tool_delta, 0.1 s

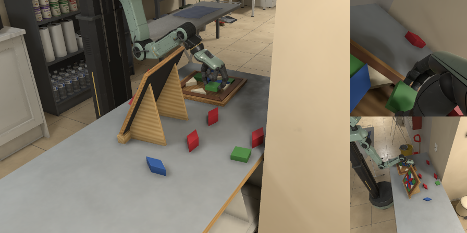R 136 687 1508, -1 100 0, 86 1 -51, 53, tips 19 20 149, 31 92 150, 8 92 150, -14 51 67. Base. Camera 755, -3 49 87, 100 5 0

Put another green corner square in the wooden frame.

R504508507499501499485t501511498i500494499m500495499r500499501 B500500500
